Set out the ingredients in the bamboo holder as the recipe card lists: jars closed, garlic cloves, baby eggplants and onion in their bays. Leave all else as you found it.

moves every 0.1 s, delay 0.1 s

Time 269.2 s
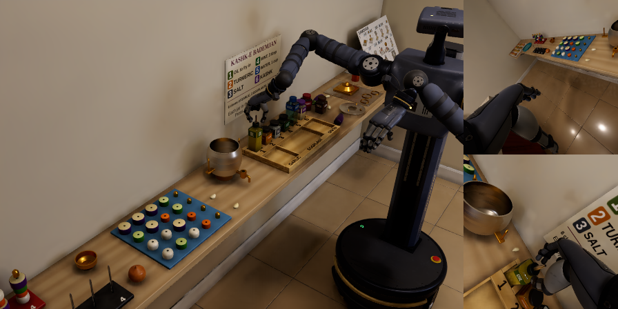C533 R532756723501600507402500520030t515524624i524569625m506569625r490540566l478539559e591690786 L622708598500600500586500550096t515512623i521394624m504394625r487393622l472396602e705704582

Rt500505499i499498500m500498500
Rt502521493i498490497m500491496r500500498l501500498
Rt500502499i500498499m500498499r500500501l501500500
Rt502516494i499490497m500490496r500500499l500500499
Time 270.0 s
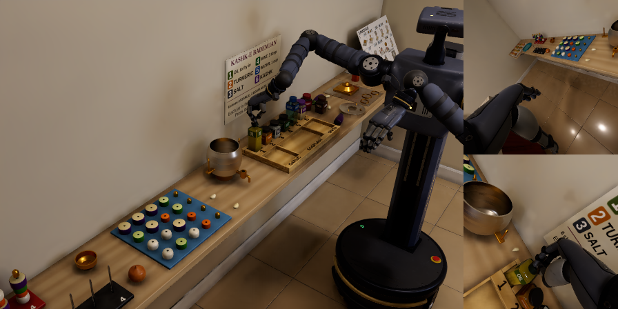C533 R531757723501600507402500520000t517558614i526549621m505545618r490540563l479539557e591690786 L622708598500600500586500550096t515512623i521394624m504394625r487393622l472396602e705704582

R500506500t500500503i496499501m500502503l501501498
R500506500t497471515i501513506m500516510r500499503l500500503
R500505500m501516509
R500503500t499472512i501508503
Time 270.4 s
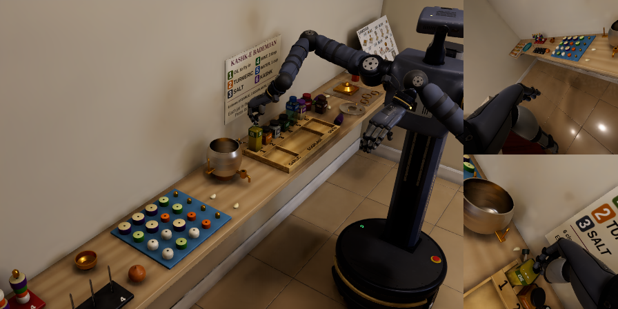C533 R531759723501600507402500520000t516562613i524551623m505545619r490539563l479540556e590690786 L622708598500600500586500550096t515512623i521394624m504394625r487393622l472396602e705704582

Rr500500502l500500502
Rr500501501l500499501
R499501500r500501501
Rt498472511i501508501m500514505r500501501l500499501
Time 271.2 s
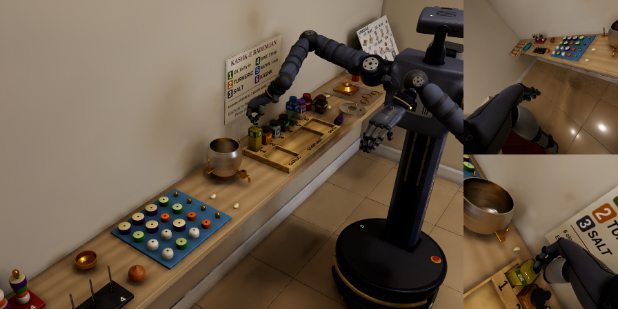C533 R531759723501600507402500520000t516560615i524552622m505552622r490540566l478539560e590691786 L622708598500600500586500550096t515512623i521394624m504394625r487393622l472396602e705704582

Ri503509503m500508503
Rt496473509
R500500500
Ri502507503
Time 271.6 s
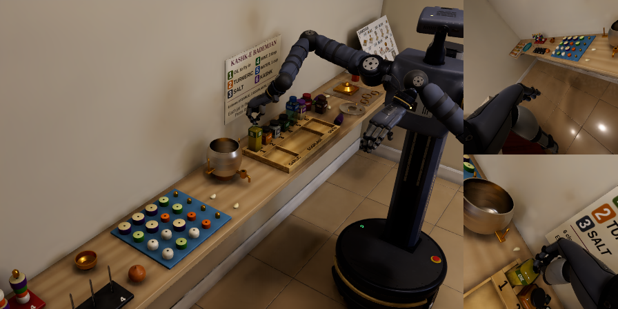C533 R531759723501600507402500520000t514544621i526558624m505557624r490540566l478539560e590690786 L622708598500600500586500550096t515512623i521394624m504394625r487393622l472396602e705704582

Ri499501501
Rt501499500
Ri498499500m501501501
Rt501501500i499499500m501501502
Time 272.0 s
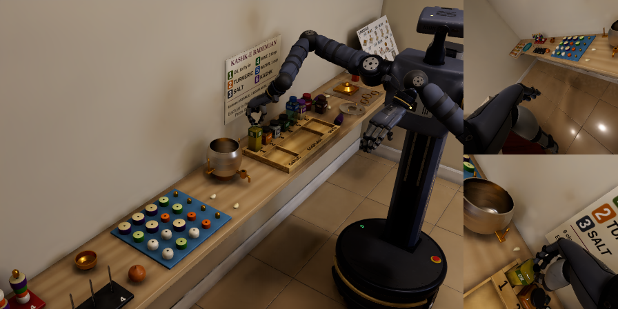C533 R531759723501600507402500520011t513533624i526561626m505558624r490540566l478539560e590690786 L622708598500600500586500550096t515512623i521394624m504394625r487393622l472396602e705704582

Ri499499500m501501502
Rt501501501i499499500m502501502
R500497500500499500500t501498500i499502499m502505501
R499489499500498500500t501498500i499502500m502506501
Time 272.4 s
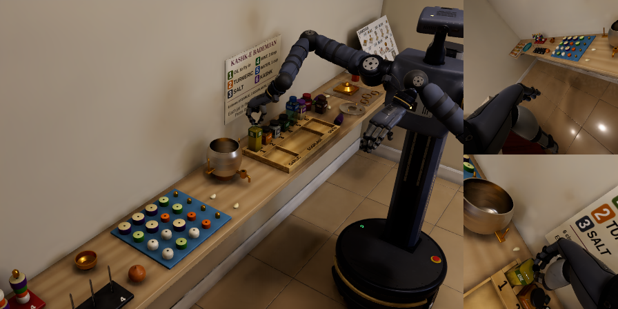C533 R531759723501600507402500520010t513534624i525560626m507558626r490540566l478539560e590690786 L622708598500600500586500550096t515512623i521394624m504394625r487393622l472396602e705704582

R496483498501495500500t501494500i499506500m500508500
R494485498502489500500t501490500i500510500m499510499
R492491497502485501500t501491500i500509500
R490495496502483501500
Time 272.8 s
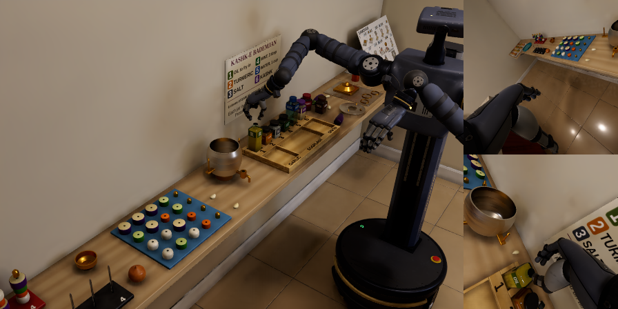C533 R529753722500600509400499508027t515526624i524568625m507569625r490540566l478539560e591689787 L622708598500600500586500550096t515512623i521394624m504394625r487393622l472396602e705704582

R489498496502482500500
R489498496502482500500
R489498496502482501500
R490498496502482501500
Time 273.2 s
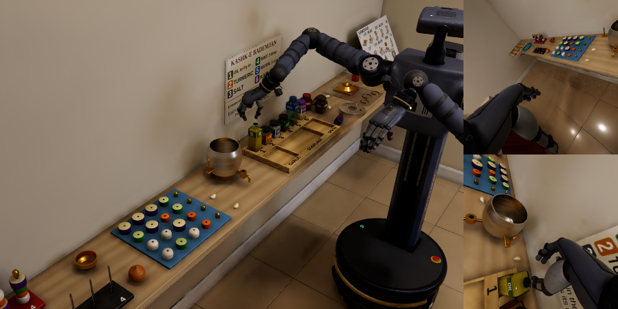C533 R524752721497599512402499480034t515523624i524571626m507572625r490540566l478539560e592688787 L622708598500600500586500550096t515512623i521394624m504394625r487393622l472396602e705704582

R491498496503483500500
R491498497502484500500
R492499497502486501500
R494499498501490501500
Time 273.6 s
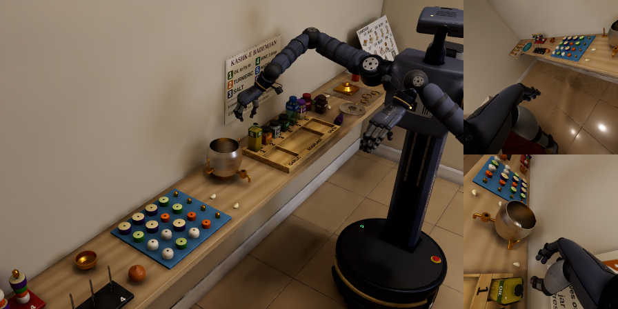C533 R520751719493599514410500456034t515523624i524571626m507572625r490540566l478539560e592688787 L622708598500600500586500550096t515512623i521394624m504394625r487393622l472396602e705704582

R496499498501494500500
R499499499500497500500
R500500500
hold
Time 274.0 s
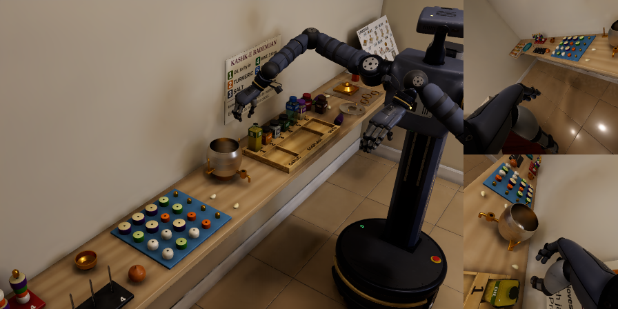C533 R518751718491599514414500449034t515523624i524571626m507572625r490540566l478539560e592688787 L622708598500600500586500550096t515512623i521394624m504394625r487393622l472396602e705704582

hold
B497500500
B488500500
B474500501
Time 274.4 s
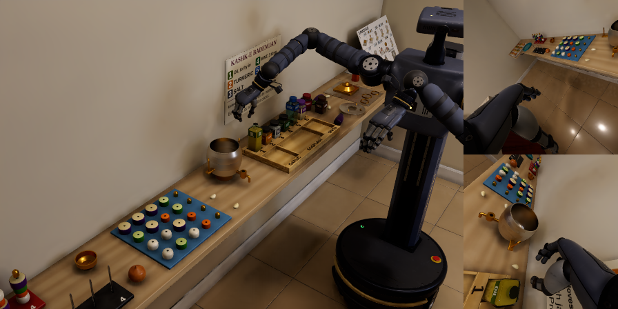C533 R519751719491599515414500449034t515523624i524571626m507572625r490540566l478539560e592688787 L623709598500600500586500550096t515512623i521394624m504394625r487393622l472396602e705704583

B460500502
B450500502
B444500502
B442500503
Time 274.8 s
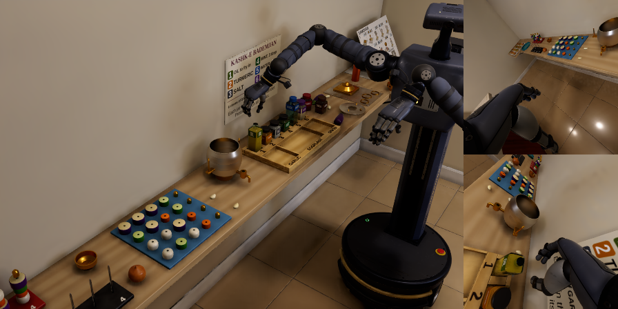C533 R530751733491599514414500449034t515523624i524571626m507572625r490540566l478539560e602688799 L635708613500600500586500551096t515512623i521394624m504394625r487393622l472396602e716704595

B443500503
B449500502
B458500502
B470500502
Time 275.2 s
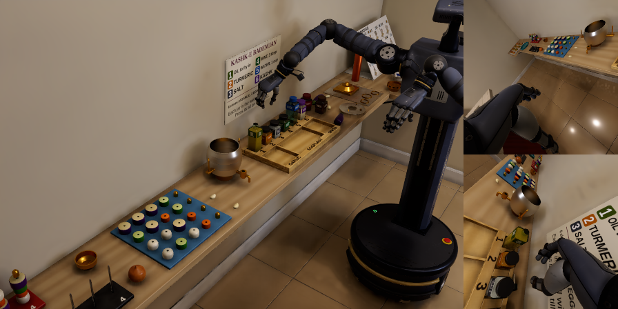C533 R545751751491599514415499448034t515522624i524571626m507572625r490540566l478539560e616688818 L651708632500600500586500551096t515512623i521394624m504394625r487393622l472396602e732704615

B484500501
hold
hold
hold
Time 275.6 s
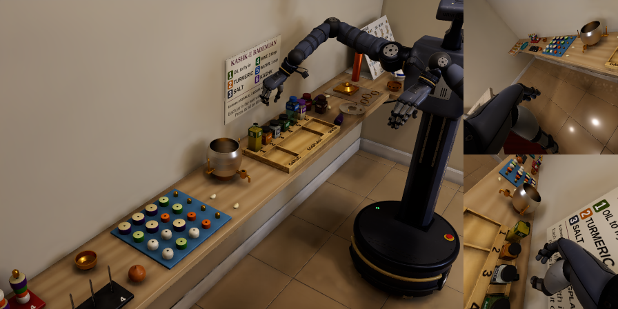C533 R549751755491599514415499448034t515522624i524571626m507572625r490540566l478539560e621688825 L654708636500600500586500552096t515512623i521394624m504394625r487393622l472396602e738704622

hold
hold
hold
hold
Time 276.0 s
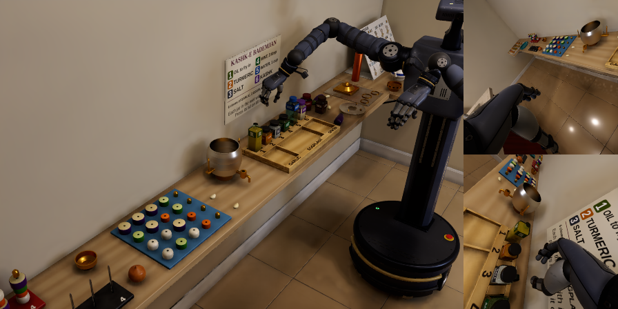C533 R549751755491599514415499448034t515522624i524571626m507572625r490540566l478539560e621688824 L654708636500600500586500551096t515512623i521394624m504394625r487393622l472396602e737704621

hold
hold
hold
R496507505500499500500
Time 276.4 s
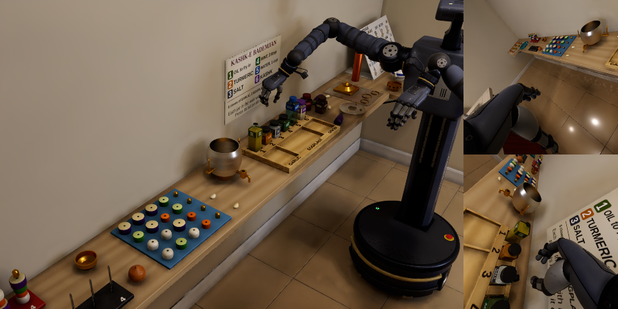C533 R549751755491599514415500448034t515522624i524571626m507572625r490540566l478539560e621688824 L654708636500600500586500551096t515512623i521394624m504394625r487393622l472396602e737704621

R491517510500498500500
R487526514500496500500
R486532515500495500500
R490538511500493500500
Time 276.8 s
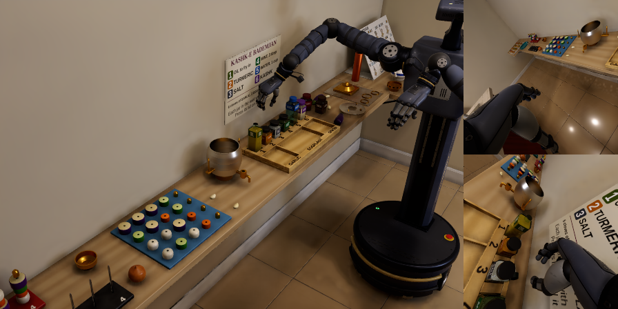C533 R544759760490599514417500444034t515522624i524571626m507572625r490540566l478539560e621688824 L654708636500600500586500551096t515512623i521394624m504394625r487393622l472396602e737704621

R496541505501491501500
R499538502501491501500
R500532501500493500500
R500522501500495500500
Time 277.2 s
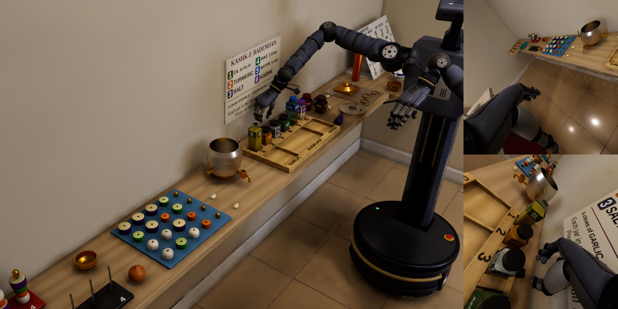C533 R542777762488598514425500434034t515522624i524571626m507572625r490540566l478539560e617692821 L654708636500600500586500551096t515512623i521394624m504394625r487393622l472396602e737704621

R500513500500496501500
R500506500
R501503500
hold
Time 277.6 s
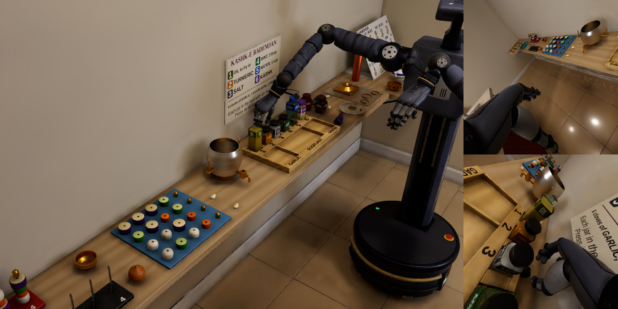C533 R542782762487598513428499431034t515522624i524571626m507572625r490540566l478539560e616694820 L654708636500600500586500551096t515512623i521394624m504394625r487393622l472396602e737704621

R500501499
hold
hold
hold
R501508501
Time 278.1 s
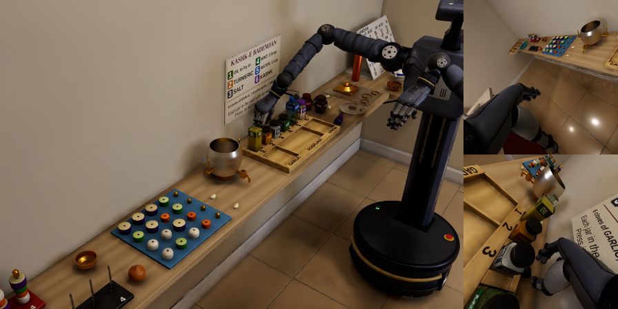C533 R542783762487598513428500431034t515522624i524571626m507572625r490540566l478539560e616694819 L654708636500600500586500551096t515512623i521394624m504394625r487393622l472396602e737704621

R501516501501500499500
R500518501
R500516500500500500500
R500513500
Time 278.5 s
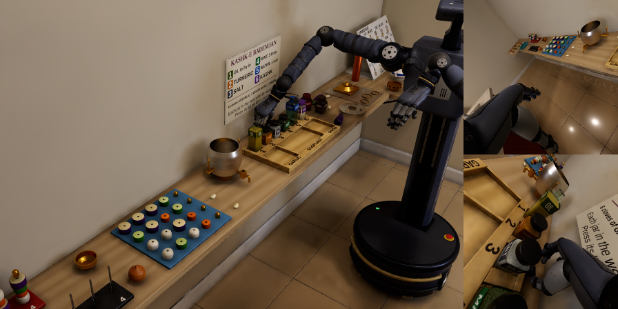C533 R542788762488598514428501431034t515522624i524571626m507572625r490540566l479539560e614696818 L654708636500600500586500551096t515512623i521394624m504394625r487393622l472396602e737704621

R500509500
R500505500
R500503500
hold
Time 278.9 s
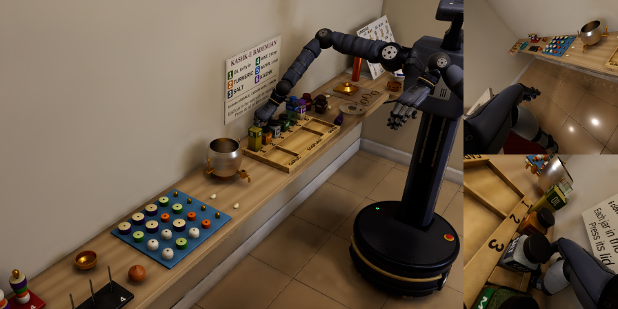C533 R542792762488598513428500431034t515522624i524571626m507572625r490540566l479539560e613699817 L654708636500600500586500551096t515512623i521394624m504394625r487393622l472396602e737704621

hold
hold
Rt500505500i500494500m500495500
hold
R500500500t500505500i500494500m500495500
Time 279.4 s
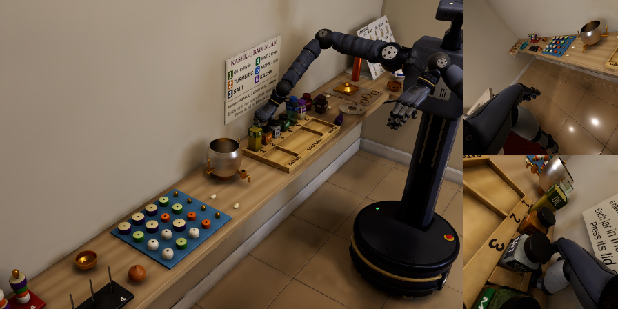C533 R542793762488598513428500431029t515525624i524568626m507569625r490540566l479539560e613699817 L654708636500600500586500551096t515512623i521394624m504394625r487393622l472396602e737704621

Rt500504500i500494500m500495500
Rt500503500i500494500m500495500
Rt500504500i500494500m500495500
Rt500504500i500493499m500495500
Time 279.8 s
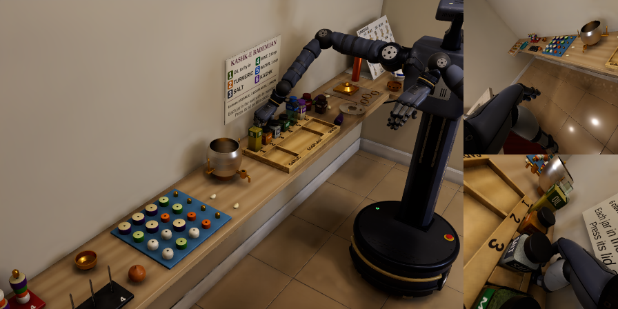C533 R542793762488598513428500431017t515529624i524561626m507563625r490540566l479539560e613699817 L654708636500600500586500551096t515512623i521394624m504394625r487393622l472396602e737704621

Rt500504500i500493499m500495500
Rt500499500i499493500m500495500
Rt500502499i499499499m500499499
Rt501508498i499498499m500498499r500500499l500500499
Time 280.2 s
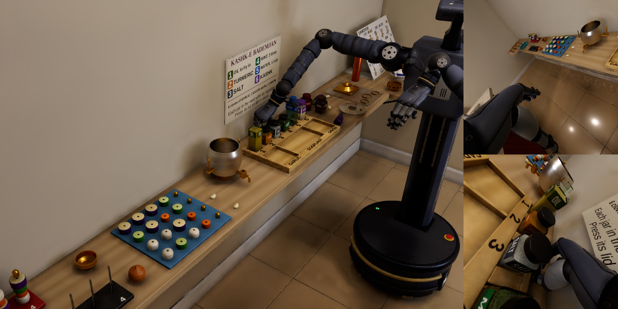C533 R542793762488598513428500431012t515529625i524555626m507558626r490540566l479539560e613699817 L654708636500600500586500551096t515512623i521394624m504394625r487393622l472396602e737704621

Rt501515496i499497498m499497498r500500497l501500497
Rt501515496i499494498m499496498
Ri498493497m499495497r500500497l501501497
Rt501511497i498492497m500494498r500500497l501501497
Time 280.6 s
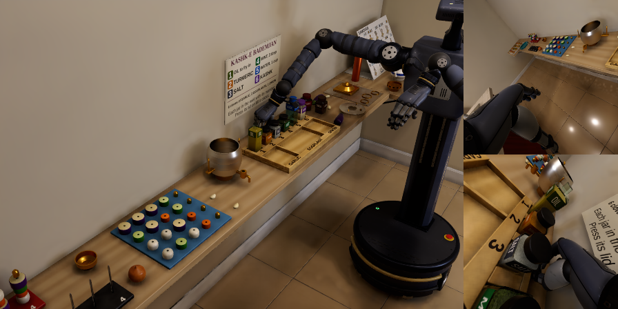C533 R542792762487598513428500431008t515534624i524557626m506559625r490540563l479539557e613699817 L654708636500600500586500551096t515512623i521394624m504394625r487393622l472396602e737704621

Rr500500497
Rt502511497r500500497l500500498
R500499501
R500494501r500501497l500500498
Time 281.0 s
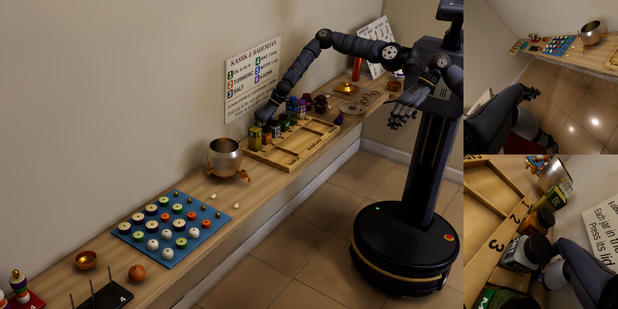C533 R542792762488598513428500431008t515534624i524556625m506558625r490540560l479540554e613699817 L654708636500600500586500551096t515512623i521394624m504394625r487393622l472396602e737704621

R500485500
R500474499i499494498m500496498l500501498
R501465500500503500500t500508498r499501498
R501460500500507500500
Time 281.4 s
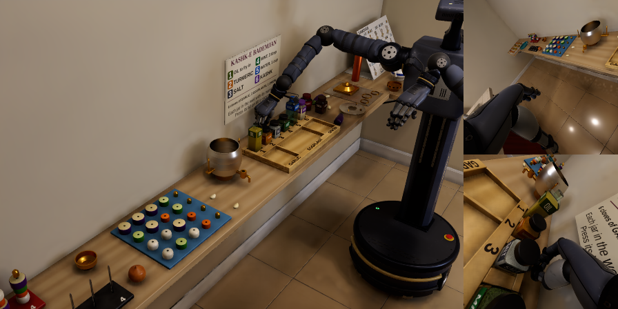C533 R542784762488598514427500431002t515538623i523554625m506555624r490541557l479540552e615696818 L654708636500600500586500551096t515512623i521394624m504394625r487393622l472396602e737704621

R500458500500509500500r499501499l500501499e510491510
R500458499500510500500e509491508
R501460499500509500500e507493506
R502464499500509499500e506495505
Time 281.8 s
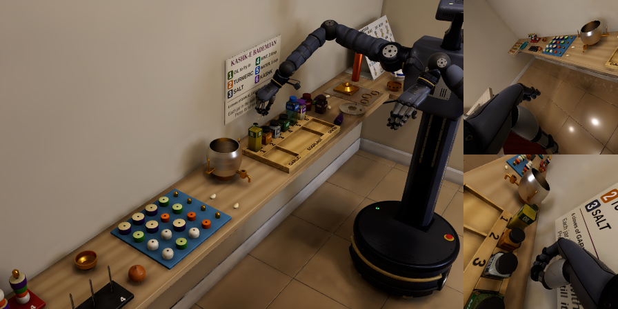C533 R542766762489598515418500442002t515538623i523554625m506555624r490542556l478542551e619690823 L654708636500600500586500551096t515512623i521394624m504394625r487393622l472396602e737704621

R501470499500507500500
R501480499500505500500
R500489499500503500500
hold
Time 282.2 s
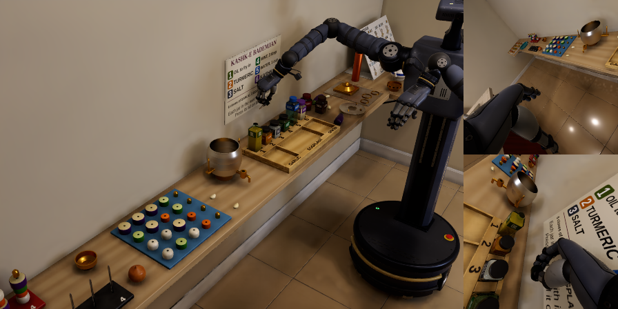C533 R543754762491598516413500450002t515538623i523554625m506556624r490542556l478542551e621688824 L654708636500600500586500551096t515512623i521394624m504394625r487393622l472396602e737704621

hold
R500500500
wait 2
R507497493499503500500
R514494484499507499500
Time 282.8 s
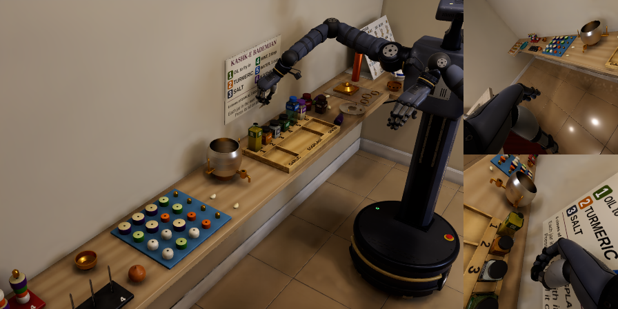C533 R543754762491598516413500451002t515538623i523554625m506556624r490542556l478542551e621688824 L654708636500600500586500551096t515512623i521394624m504394625r487393622l472396602e737704621

R521491476498511499500
R526491469497514499500
R522496463497515499500
R515501458498515499500
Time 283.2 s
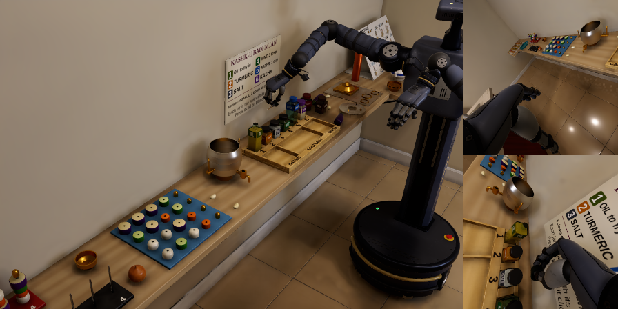C533 R553750750495599513405500467002t515538623i523554625m506556624r490542556l478542551e619690823 L654708636500600500586500551096t515512623i521394624m504394625r487393622l472396602e737704621

R510506454498516499500
R508508453497516500500
R508509454498516500500
R508511456499516500500
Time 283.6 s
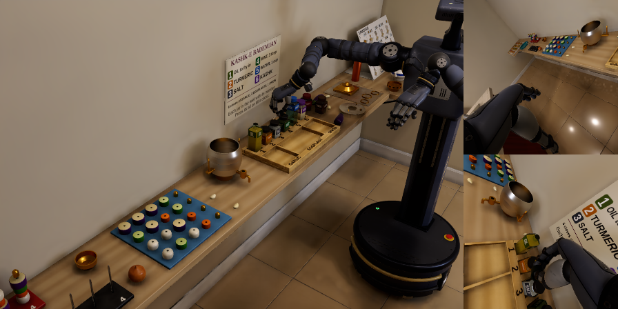C533 R558753730499600510400500491002t515538623i523554625m506556624r490542556l478542551e607705808 L654708636500600500586500551096t515512623i521394624m504394625r487393622l472396602e737704621

R507517460499516500500
R506523465499517500500e490525455
R504526468500517500500e493521455
R504527469500516500500e496518456
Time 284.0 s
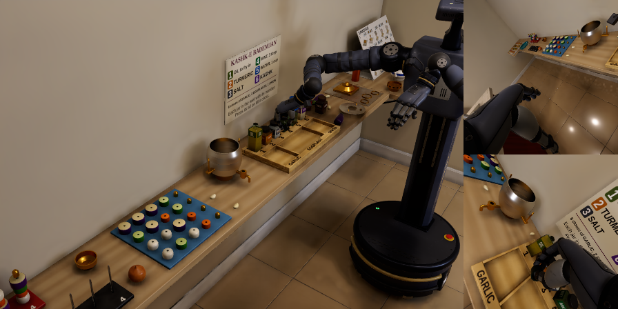C533 R561761713502600508401500517002t515538623i523554625m506556624r490542556l478542551e601719786 L654708636500600500586500551096t515512623i521394624m504394625r487393622l472396602e737704621

R504526472500515500500e497509460
R504523475500513500500t499508497r500501499e498503465
R503517481500510500500e498498471
R502512486500508500500e499497480
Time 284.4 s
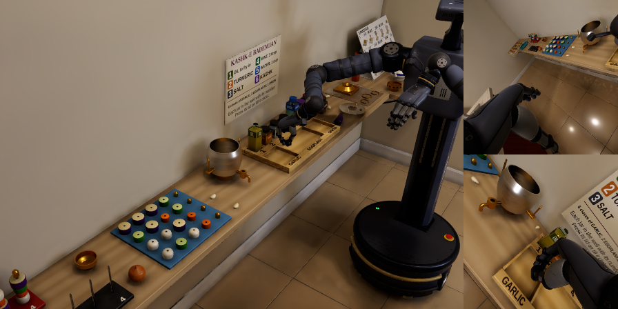C533 R563772700504600508407500538002t515538623i523553625m506556624r490542556l478542551e599724768 L654708636500600500586500551096t515512623i521394624m504394625r487393622l472396602e737704621

R501506493t499506499i499495499m499496499r500501500e500499490
Rt499504499i500496499m500497499e500499498
hold
Ri500497499
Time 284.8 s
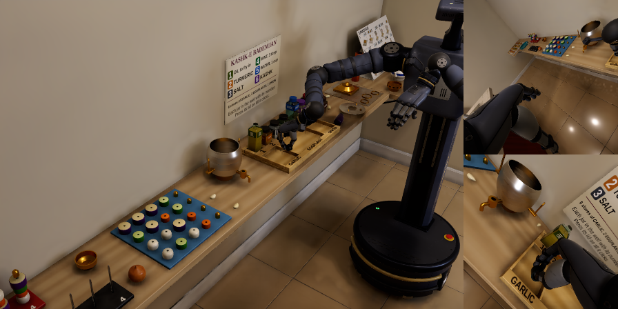C533 R563775698504600508410500543002t514537624i524553625m506556625r490543556l478542551e599723763 L654708636500600500586500551096t515512623i521394624m504394625r487393622l472396602e737704621

Rt500505498i499498499 B501500500
B509500500
B524500500
B539500500
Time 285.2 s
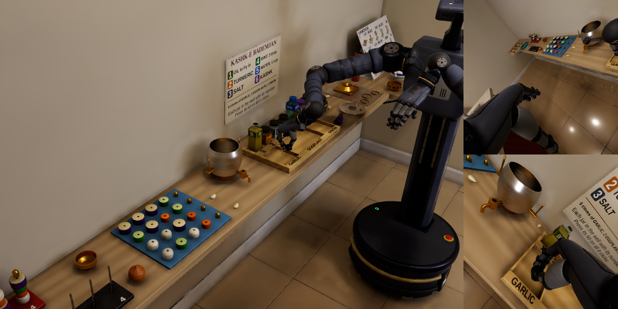C533 R562774696504600507409500542002t514537623i524553625m507556625r490543556l478542551e598723762 L653708634500600500586500551096t515512623i521394624m504394625r487393622l472396602e736704620

B548500499
B549500499
B542500499
B528500500
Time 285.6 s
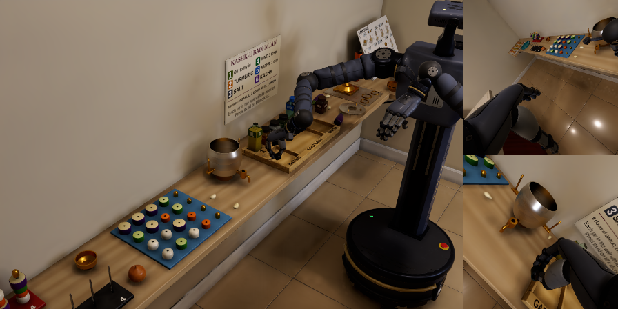C533 R548775679504600508409500542002t514537623i524553625m507556625r490543556l478542551e587723747 L639709616501600501586499551096t515512623i521394624m504394625r487393622l472396602e725704605

B512500500
hold
hold
hold
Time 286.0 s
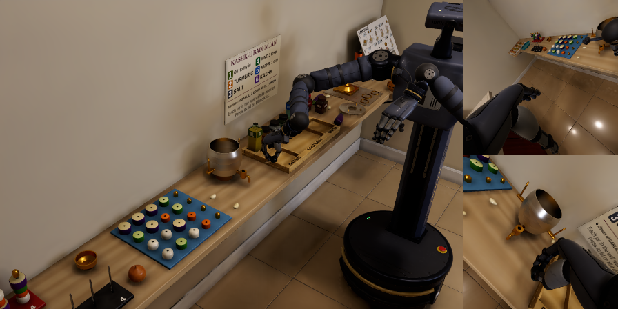C533 R546775676504600508410500543002t514537623i524553625m507556625r490543556l478542551e582723741 L637708613500600500586500551096t515512623i521394624m504394625r487393622l472396602e720704599

hold
hold
Rt501505499i499496499m499496499
hold
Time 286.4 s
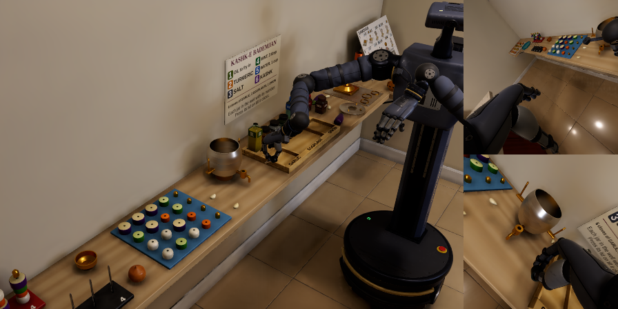C533 R546775675504600508409500543002t514537623i524553625m507556625r490543556l478542551e582723741 L637709613500600500586500551096t515512623i521394624m504394625r487393622l472396602e720704599

hold
hold
R500503499501504501500e500499495
R501505499502509502500e499495487
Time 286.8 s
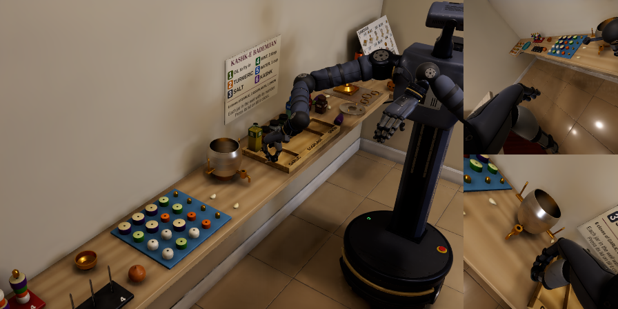C533 R546775676504600508410500543002t515537624i523553625m506555625r490543556l478542551e582723741 L637708613500600500586500551096t515512623i521394624m504394625r487393622l472396602e720704599

R501507498503513503500e500495481
R501508498504516503500e501496476
R501509498505517503500t501507498i499495498e503498475
R501509499505517504500m500496498e504498475
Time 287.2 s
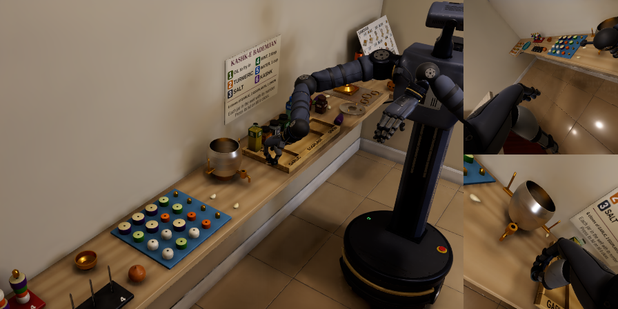C533 R546778675502599512421494561002t515537624i523553625m506555625r490543556l478542551e582721733 L637708613500600500586500551096t515512623i521394624m504394625r487393622l472396602e720704599

R501509499504517504500e505499476
R501509498504517503500t500508498e506499473
R501509498504516503500e507499473
R501509498504516504500e508499472
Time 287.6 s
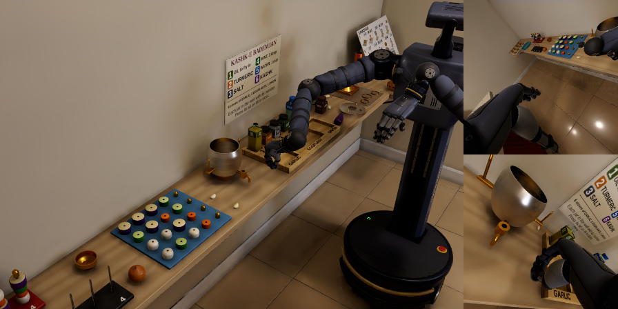C533 R546782675501598519440485579001t515537624i524553625m506555625r490543556l478542551e585721722 L637708613500600500586500551096t515512623i521394624m504394625r487393622l472396602e720704599

R501509498504517504500e511501471
R501510498504516503500e513503468
R501513499504514503500
R500515499503511503500
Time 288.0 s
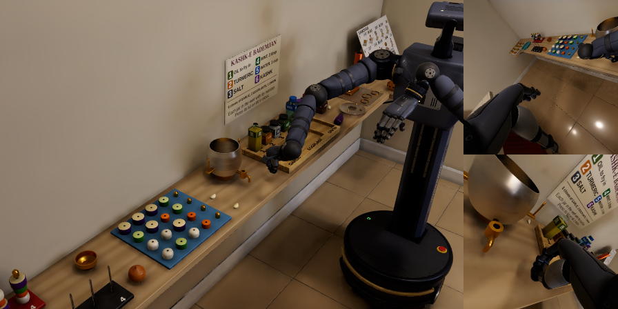C533 R546787674500597525462477590001t515537624i524553625m506555625r490543556l478542551e589721709 L637708613500600500586500551096t515512623i521394624m504394625r487393622l472396602e720704599

R501517500
R500515500500502500500
R500508501
hold
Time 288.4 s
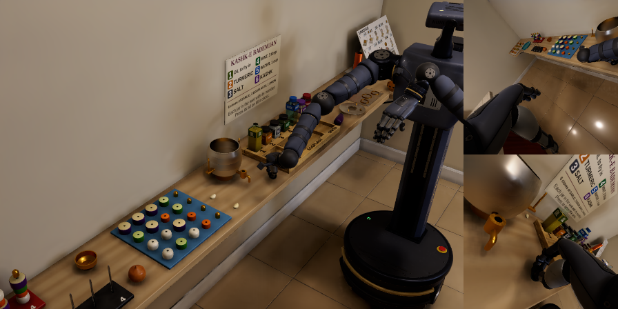C533 R547793674501596527470475592001t515537624i524553625m506555625r490543556l478542551e596726701 L637708613500600500586500551096t515512623i521394624m504394625r487393622l472396602e720704599

hold
hold
R500501499
R500503499
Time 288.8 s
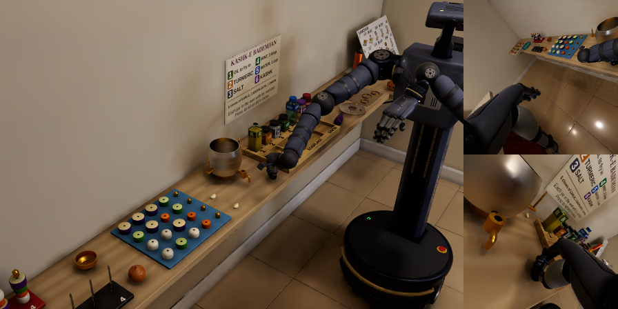C533 R547793674501596526470475592001t515537624i524553625m506555625r490543556l478542551e596726701 L637708613500600500586500551096t515512623i521394624m504394625r487393622l472396602e720704599

R500505500
R500505501t500505498
Rt500506498
Rt500507498i499495498
